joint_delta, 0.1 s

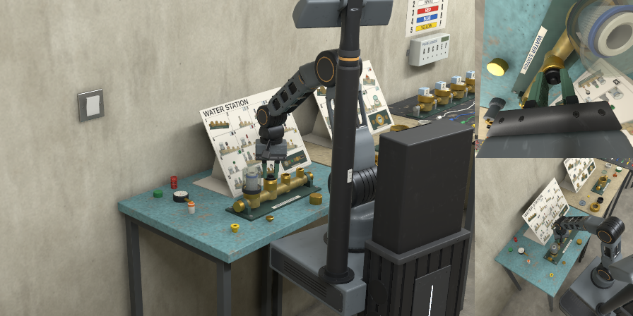R joints -1 10 122 0 48 36, 426 10 101, 0 0 -100, 57 82 0, 24. Torso joints 481. Camera -1162 1212 885, 78 -53 -35, -56 -83 0

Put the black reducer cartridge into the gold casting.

R494456509496496500500
